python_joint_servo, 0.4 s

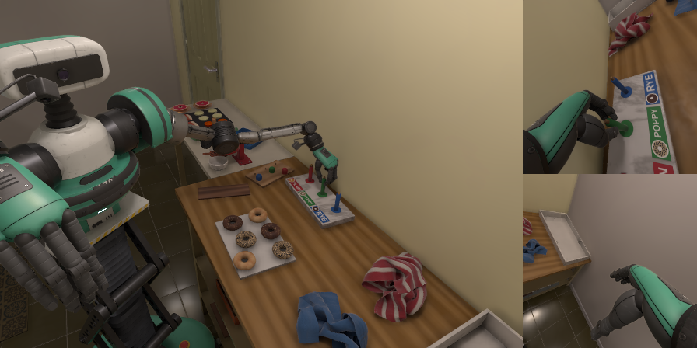R joints -5 132 36 100 117 -71 33, 447 -262 537, 0 0 -100, 100 0 0, 96, tips 15 -12 123, 21 106 124, 4 106 125, -13 107 122, -28 104 102. L joints 29 53 21 41 61 -72 -61, 428 689 93, 0 2 -100, -99 14 1, 9, tips 15 -34 124, 24 -59 125, 6 -57 125, -10 -42 56, -22 -42 51. Torso joints 373. Base. Camera 785 -367 841, -44 71 -55, 85 53 0
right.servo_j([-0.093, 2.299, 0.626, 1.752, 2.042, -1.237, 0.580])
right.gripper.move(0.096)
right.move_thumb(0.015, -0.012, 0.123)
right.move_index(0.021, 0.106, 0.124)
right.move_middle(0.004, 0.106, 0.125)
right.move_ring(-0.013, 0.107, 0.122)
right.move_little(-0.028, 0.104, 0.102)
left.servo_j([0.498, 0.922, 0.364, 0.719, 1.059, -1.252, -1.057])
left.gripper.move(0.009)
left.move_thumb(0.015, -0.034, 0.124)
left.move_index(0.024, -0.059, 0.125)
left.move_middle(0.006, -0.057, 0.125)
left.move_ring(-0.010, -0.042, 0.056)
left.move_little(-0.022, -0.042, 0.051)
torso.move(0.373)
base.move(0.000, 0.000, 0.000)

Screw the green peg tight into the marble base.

right.servo_j([-0.093, 2.299, 0.625, 1.750, 2.043, -1.237, 0.579])
left.servo_j([0.234, 0.835, 0.482, 1.091, 0.806, -1.121, -0.405])
left.gripper.move(0.015)
left.move_thumb(0.016, -0.031, 0.124)
left.move_index(0.024, -0.063, 0.125)
left.move_middle(0.006, -0.060, 0.125)
left.move_little(-0.021, -0.041, 0.051)
